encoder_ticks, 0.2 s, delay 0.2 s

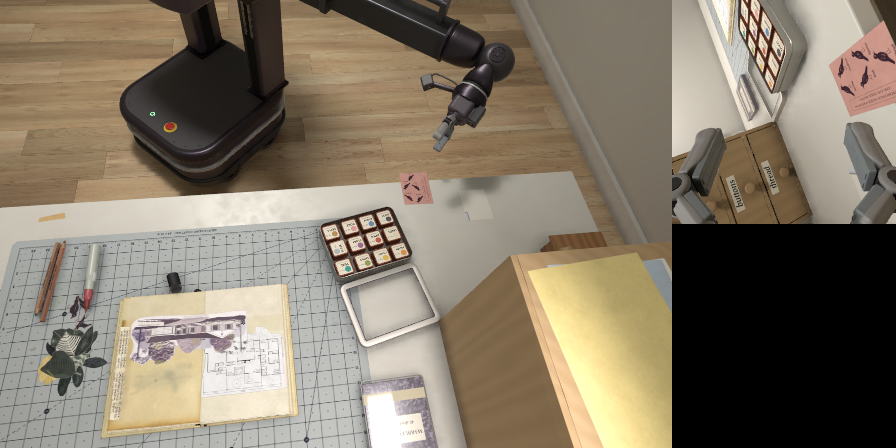R joints -96 249 249 -62 -95 3, 125 974 865, 88 0 -47, -47 0 -88, 70. Torso joints 457. Camera 686 1113 1518, -40 -24 -88, -62 78 6
959,249,249,1345,968,2077,70,457

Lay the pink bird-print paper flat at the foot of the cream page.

959,249,249,1346,968,2076,70,409
